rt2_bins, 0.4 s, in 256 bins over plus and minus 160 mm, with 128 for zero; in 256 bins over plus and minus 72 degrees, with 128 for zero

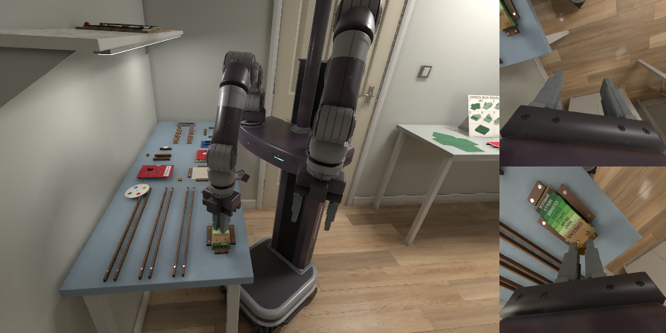R 434 126 83, -1 -1 -100, -31 95 -1, 14. L 349 352 218, 1 -1 -100, -49 87 -1, 62. Base. Camera 765 574 586, -61 -64 -48, -74 67 6

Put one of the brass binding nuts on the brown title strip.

0 128 126 128 128 128 128 233 128 126 129 128 128 128 85 128 127 128
